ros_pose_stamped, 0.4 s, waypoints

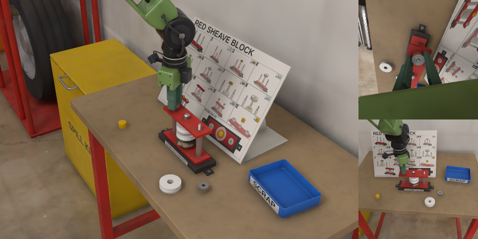R 903 -6 121, 0 0 -100, 72 69 0, 27. Base. Camera 521 -1070 857, 29 77 -57, 94 -34 1
pose: {position: {x: 0.9029, y: -0.0056, z: 0.1213}, orientation: {x: 0.394, y: 0.919, z: 0.000, w: 0.002}}
gripper: {position: 0.0266}
base: {forward: 0.0000, left: 0.0000, turn_left: 0.000}

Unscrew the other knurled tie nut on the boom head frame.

pose: {position: {x: 0.9030, y: -0.0060, z: 0.1206}, orientation: {x: 0.127, y: 0.992, z: 0.001, w: 0.001}}
gripper: {position: 0.0000}
base: {forward: -0.0001, left: 0.0005, turn_left: 0.001}
